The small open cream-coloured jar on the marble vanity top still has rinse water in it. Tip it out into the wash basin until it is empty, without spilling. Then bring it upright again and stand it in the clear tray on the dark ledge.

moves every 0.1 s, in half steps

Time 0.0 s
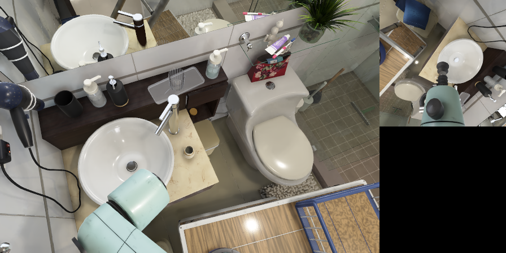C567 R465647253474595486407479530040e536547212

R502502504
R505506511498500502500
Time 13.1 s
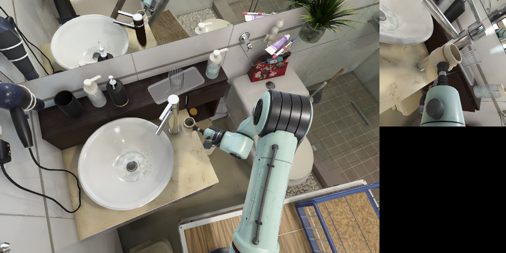C567 R511709343418527550504415553000e549606305

R544490601498518502500
R540490602500518500500
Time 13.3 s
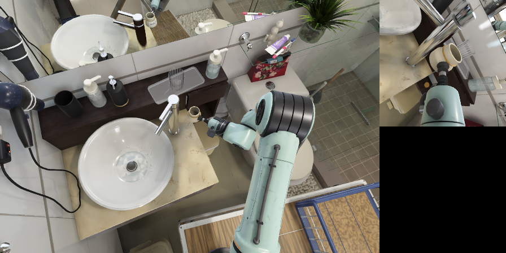C567 R515708354421527555508416553000e551606305

R532490606500518500500
R522492607500518500500
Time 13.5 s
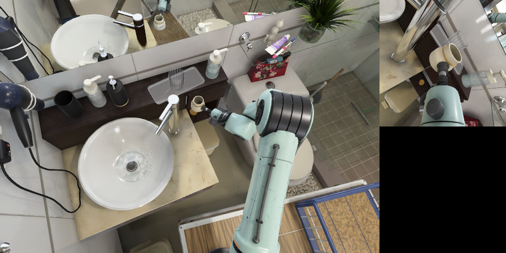C567 R518707363424527559510415552000e551607306

R511494608500518500500
R501498611500518500500
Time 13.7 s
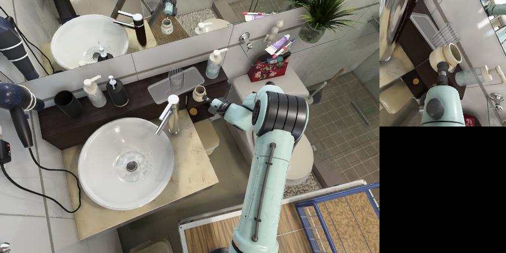C567 R520706378429527565514415551000e550609307

R489502609500518500500
R477506606500518500500
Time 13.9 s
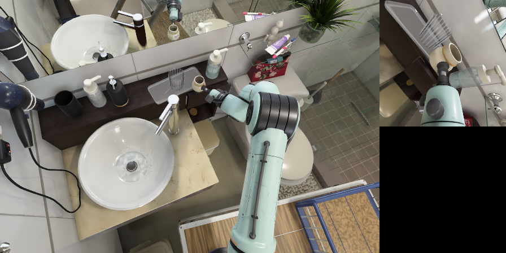C567 R518706390433527569518415550000e547613309

R468512599500516500500
R461520587500514500500
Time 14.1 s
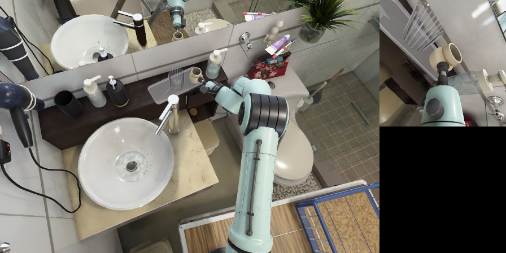C567 R514707400437527573521415549000e544618311

R470524559500510500500
R481522532
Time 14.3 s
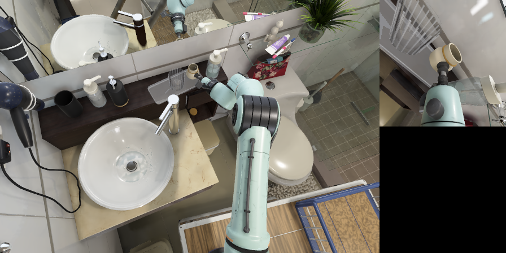C567 R512709406440527575522415548000e541623313

R492514515500502500500
hold
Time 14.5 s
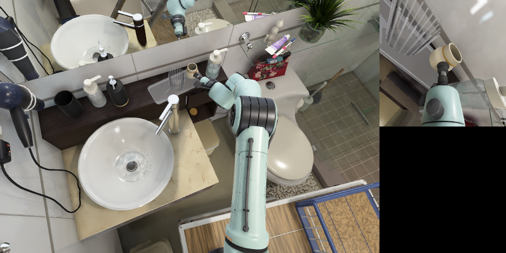C567 R511710407440527576522415548000e541625314

R500504502
R500504502
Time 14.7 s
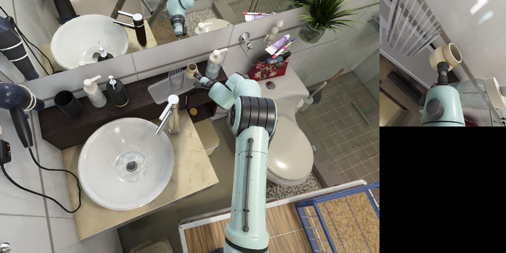C567 R511710406440527576522415548000e541625314

hold
hold
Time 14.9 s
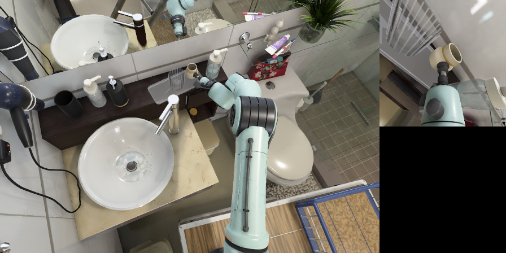C567 R511710406440527575522415548000e541625314

R502512502
R502522502502500502500
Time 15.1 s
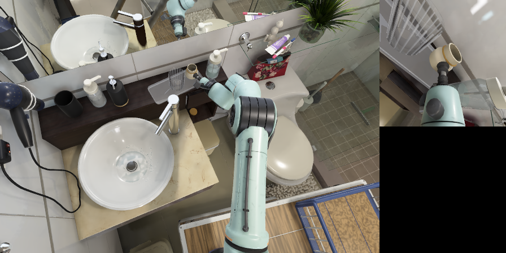C567 R511712406440527576522415548000e541625314

R504530502
R504534502502500502500
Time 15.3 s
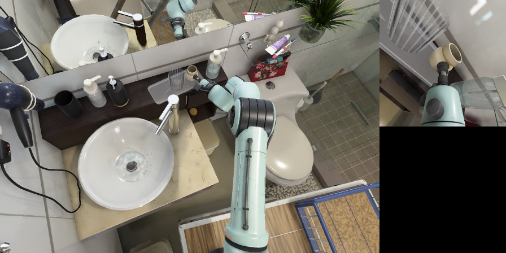C567 R511715406440526576523415547000e541628315

R502528504
R502518504
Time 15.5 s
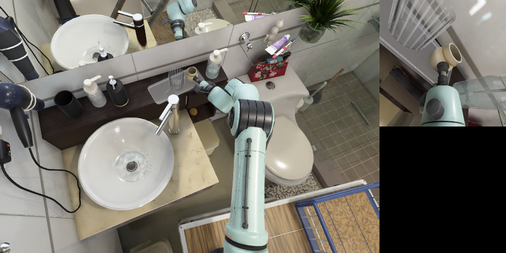C567 R511717406440525576523415547000e542631315

R502510502
hold
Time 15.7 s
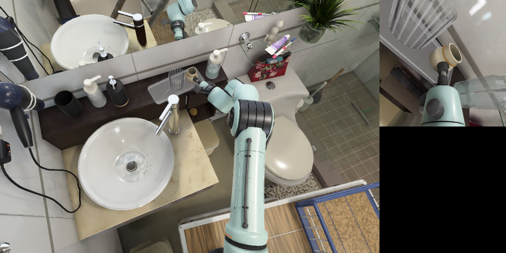C567 R511718406440525576524415547000e542632315

hold
hold
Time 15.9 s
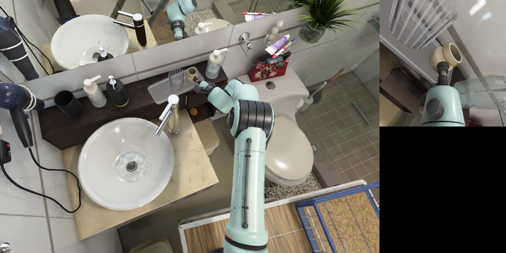C567 R511718406440525576524415547000e542632315

hold
hold
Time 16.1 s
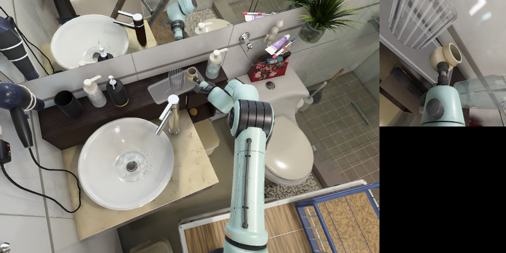C567 R511718406440525576524415547000e542632315

R502506504
hold
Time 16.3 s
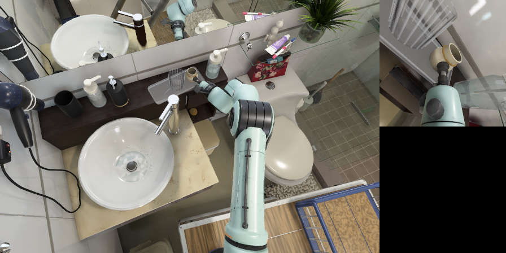C567 R511718407440525576524415547000e542632315

hold
R502506502500500500530
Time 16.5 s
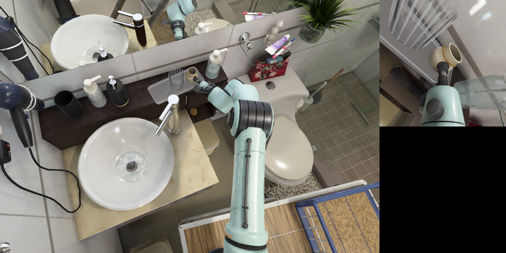C567 R511718407440525576524415547000e542632315

hold
hold
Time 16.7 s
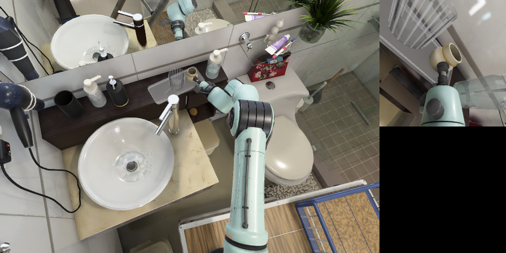C567 R511718407440525576524415546040e542632315

hold
hold
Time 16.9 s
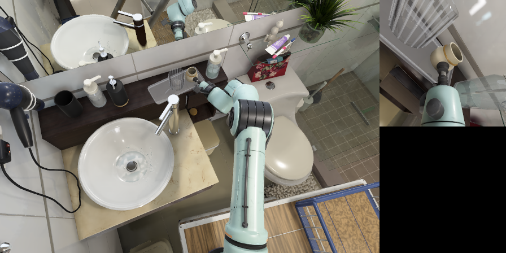C567 R511718407440525576523415547040e542632315

hold
R502502502
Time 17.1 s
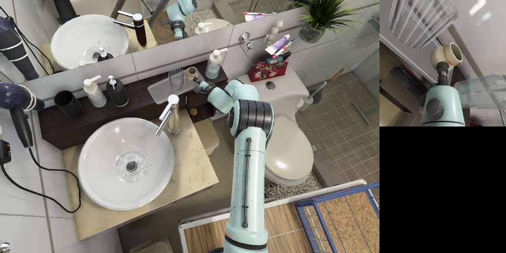C567 R511718406440525576523415547040e542632315

R506500497
R513496489
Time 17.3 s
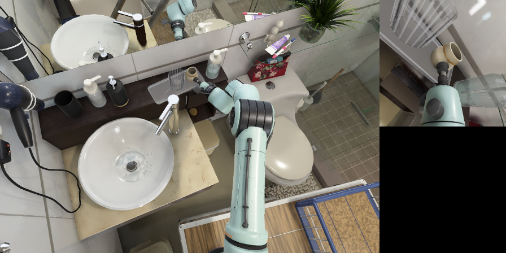C567 R511718406440525576524415547040e542632315

R522490478
R529484467
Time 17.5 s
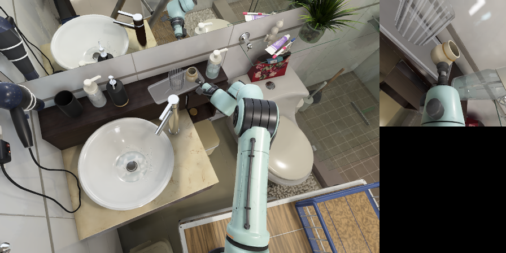C567 R515716402440525576524415546040e544629314

R536474459
R541464454
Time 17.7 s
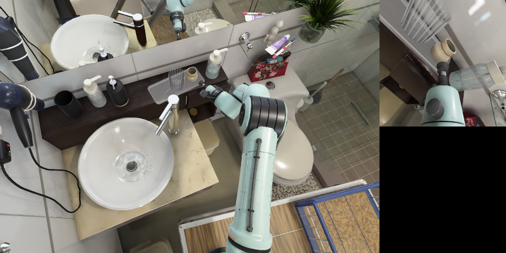C567 R519712397440525576524415546040e546624313

R543458454
R538458458
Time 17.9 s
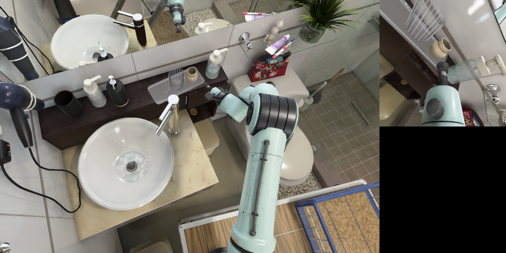C567 R523707392440525576524415546040e549617310

R529468469
R518482482498498502500
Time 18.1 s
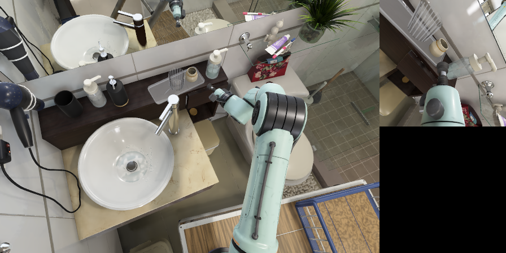C567 R526704388440525576524415547040e551612308

R509492495
R504500500500500500500
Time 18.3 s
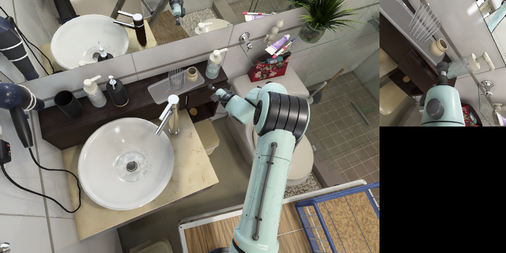C567 R526703387440525576524415547040e551611307

hold
hold
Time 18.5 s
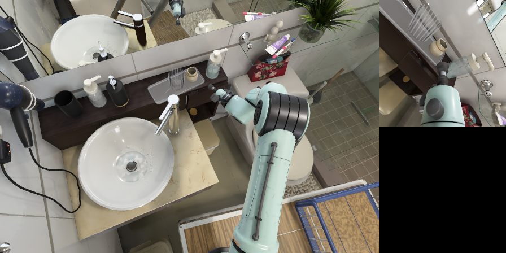C567 R526703387440525576524415547040e551610307

hold
hold
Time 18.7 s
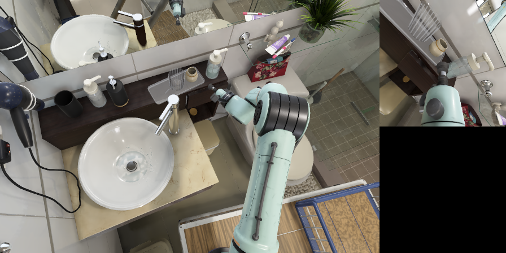C567 R526703387440525576524415547040e551610307

hold
hold
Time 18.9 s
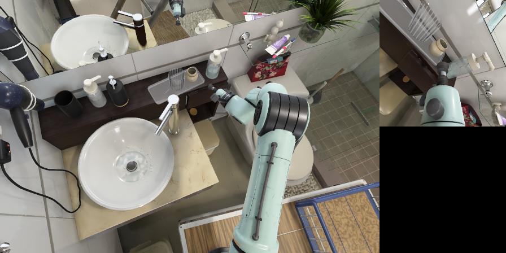C567 R526703387440525576524415547040e551610307

hold
hold
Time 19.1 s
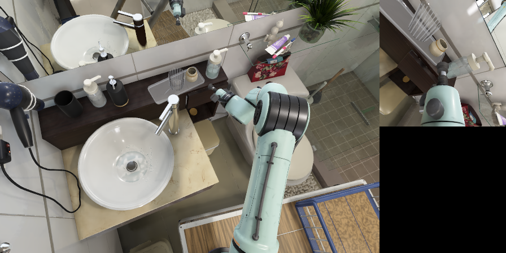C567 R526703387440525576524415547040e551610307

hold
hold
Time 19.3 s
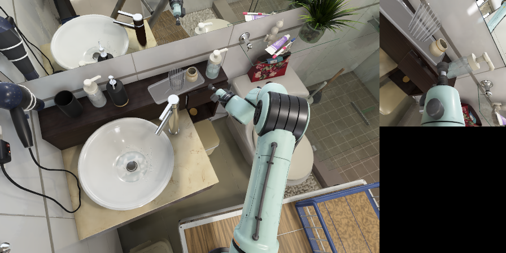C567 R526703387440525576524415547040e551610307

hold
hold
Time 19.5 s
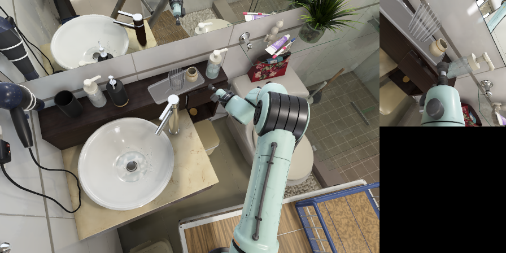C567 R526703387440525576524415547040e551610307

hold
hold
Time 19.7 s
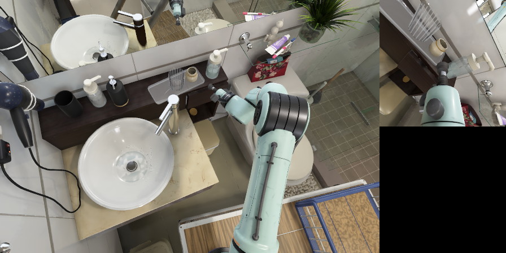C567 R526703387440525576524415547040e551610307

done
